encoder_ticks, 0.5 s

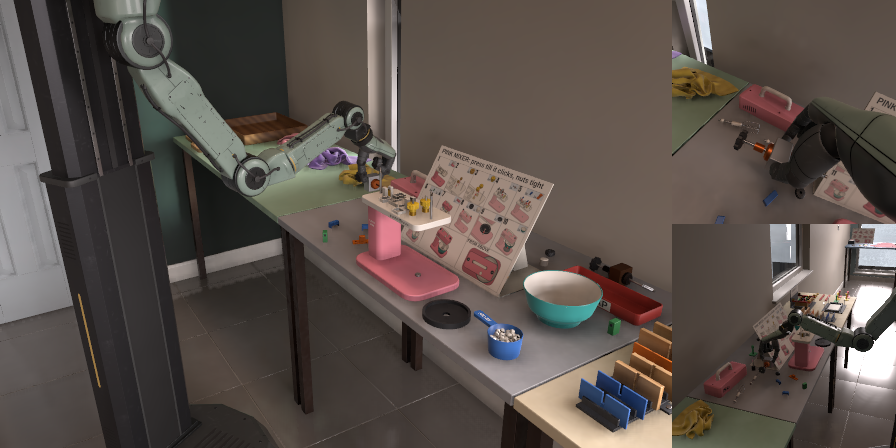R joints -68 27 85 6 -74 17, 285 655 962, -23 14 -96, 55 84 -1, 22, tips 19 28 148, 20 85 150, 8 54 76, -13 51 68. Torso joints 715. Base. Camera 1115 -917 1549, -48 79 -39, 86 51 -3
1275,2358,3017,2116,1208,2238,22,19,28,148,20,85,150,8,54,76,-13,51,68,715,0,0,2048

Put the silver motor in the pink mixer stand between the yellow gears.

1398,2350,3139,2192,1072,2143,6,22,52,142,24,60,143,8,53,76,-13,51,68,715,0,0,2048
